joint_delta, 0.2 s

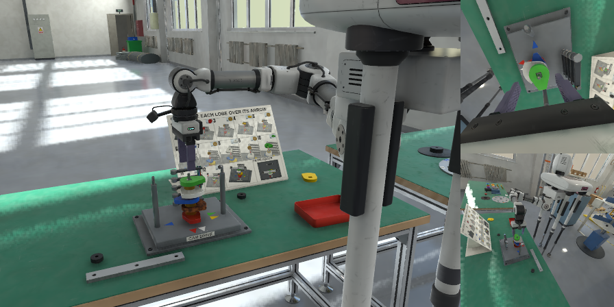R joints 31 100 -84 106 -78 92 -3, 679 192 1030, -1 1 -100, 98 -18 -1, 71. Torso joints 682. Base. Camera -263 643 1383, 81 -51 -30, -54 -84 -2

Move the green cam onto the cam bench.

R505490485507485489498500 B500500500
